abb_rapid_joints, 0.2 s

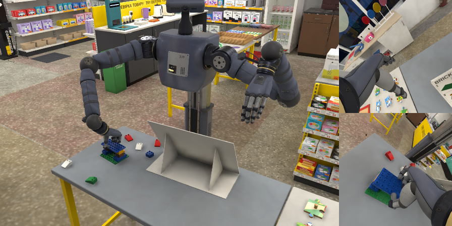R joints 81 32 -126 81 -61 74 41, 407 -224 65, 1 -1 -100, -100 8 -2, 29, tips 16 18 106, 16 80 106, 6 45 63, -10 43 55, -22 42 50. L joints -3 67 48 119 77 -103 12, 378 478 443, 0 0 -100, -100 0 0, 96, tips 15 12 123, 21 -106 124, 4 -106 125, -13 -107 122, -28 -104 102. Torso joints 779. Base. Camera 1286 760 907, -73 -51 -45, -56 83 -2
T_ROB_R: MoveAbsJ [81.2,32.5,-125.7,81.1,-61.3,73.9,41.0], vmax, fine, tool0;
T_ROB_R: g_MoveTo 29.4;
T_ROB_R: Set_thumb [15.9,17.9,106.2];
T_ROB_R: Set_index [16.0,80.1,105.8];
T_ROB_R: Set_middle [6.2,44.5,62.9];
T_ROB_R: Set_ring [-10.3,43.3,55.4];
T_ROB_R: Set_little [-22.0,42.1,50.5];
T_ROB_L: MoveAbsJ [-3.0,67.0,48.1,119.5,77.4,-103.3,11.9], vmax, fine, tool0;
T_ROB_L: g_MoveTo 96.0;
T_ROB_L: Set_thumb [15.0,12.0,123.1];
T_ROB_L: Set_index [21.1,-105.7,124.2];
T_ROB_L: Set_middle [4.0,-106.2,125.3];
T_ROB_L: Set_ring [-12.6,-106.9,121.5];
T_ROB_L: Set_little [-28.2,-104.4,102.2];
Set_torso [778.7];
Set_base [0.0,0.0,0.0];

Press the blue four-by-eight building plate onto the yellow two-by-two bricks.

T_ROB_R: MoveAbsJ [79.5,31.5,-125.7,78.7,-60.9,73.8,39.8], vmax, fine, tool0;
T_ROB_R: g_MoveTo 14.3;
T_ROB_R: Set_thumb [16.7,26.1,105.6];
T_ROB_R: Set_index [17.1,68.5,105.6];
T_ROB_R: Set_middle [6.2,44.6,62.8];
T_ROB_R: Set_ring [-10.6,43.6,55.2];
T_ROB_R: Set_little [-21.5,42.1,50.4];
T_ROB_L: MoveAbsJ [-2.8,67.9,47.1,119.1,77.6,-102.7,12.4], vmax, fine, tool0;
Set_torso [777.5];
